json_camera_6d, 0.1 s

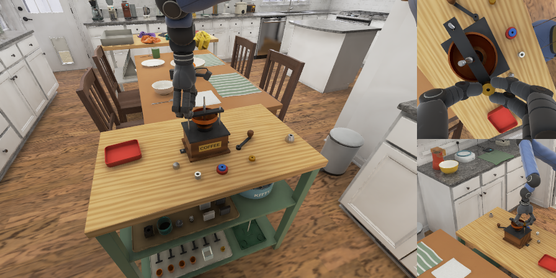R -73 -93 691, 1 79 61, -23 59 -77, 12, tips 0 -18 158, 15 17 159, -15 16 159. Base. Head -3 38. Camera 526, 0 -79 -62
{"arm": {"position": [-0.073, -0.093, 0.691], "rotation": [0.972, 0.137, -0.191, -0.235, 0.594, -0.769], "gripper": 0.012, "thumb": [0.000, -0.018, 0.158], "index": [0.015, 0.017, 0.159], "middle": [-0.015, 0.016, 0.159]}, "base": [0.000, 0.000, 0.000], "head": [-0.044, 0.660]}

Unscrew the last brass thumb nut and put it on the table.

{"arm": {"position": [-0.074, -0.093, 0.690], "rotation": [0.977, -0.138, 0.162, 0.213, 0.597, -0.774], "gripper": 0.000, "thumb": [0.000, -0.007, 0.152], "index": [0.015, 0.009, 0.156], "middle": [-0.015, 0.010, 0.157]}, "base": [0.000, 0.000, 0.000], "head": [-0.041, 0.661]}
